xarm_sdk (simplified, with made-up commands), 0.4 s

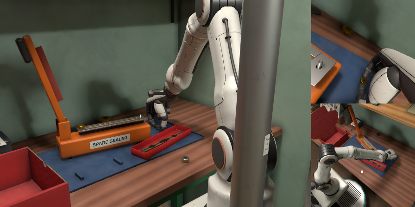R 654 -225 5, 3 -1 -100, 99 -16 3, 7, tips 24 45 154, 25 84 156, 9 62 97, -14 57 86, -30 57 78. Camera -309 541 507, 75 -59 -30, -62 -78 -1
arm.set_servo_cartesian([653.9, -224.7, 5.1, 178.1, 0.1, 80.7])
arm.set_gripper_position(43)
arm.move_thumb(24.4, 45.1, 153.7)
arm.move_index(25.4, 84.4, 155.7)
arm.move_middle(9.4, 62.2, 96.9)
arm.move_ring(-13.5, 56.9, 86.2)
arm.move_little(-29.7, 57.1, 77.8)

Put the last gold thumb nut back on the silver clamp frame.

arm.set_servo_cartesian([653.4, -223.9, 28.9, 178.1, 0.1, 80.7])
arm.set_gripper_position(0)
arm.move_thumb(25.0, 50.5, 152.5)
arm.move_index(26.0, 79.9, 154.4)
arm.move_middle(9.4, 62.2, 90.8)
arm.move_ring(-14.1, 58.5, 80.3)
arm.move_little(-30.2, 58.9, 73.2)
